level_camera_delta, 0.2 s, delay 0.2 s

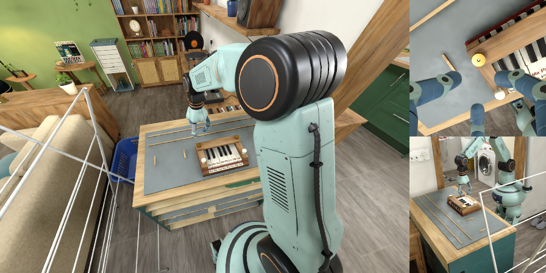R -34 489 468, 0 100 0, 71 0 -71, 44, tips 0 -30 147, 26 15 147, -26 15 147. Base. Head -14 49. Camera 687, 0 75 66, 100 0 0

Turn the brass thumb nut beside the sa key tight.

R500459500500500500499i500500500m500500500 B500500500
